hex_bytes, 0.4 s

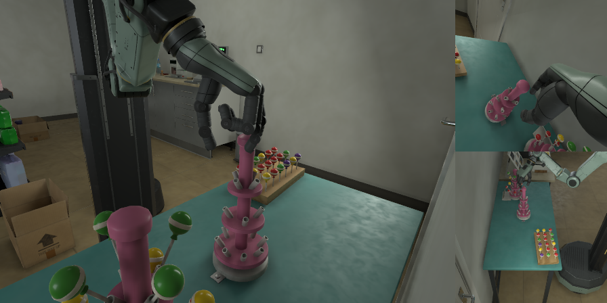R 10 139 421, 0 100 0, 99 0 -11, 29, tips 19 22 148, 20 89 150, 8 52 89, -14 49 80. Base. Camera 418, 1 35 94, 100 -3 0

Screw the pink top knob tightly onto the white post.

99493F7F87F980472EBE4800800800800800800800800800800800800800800800
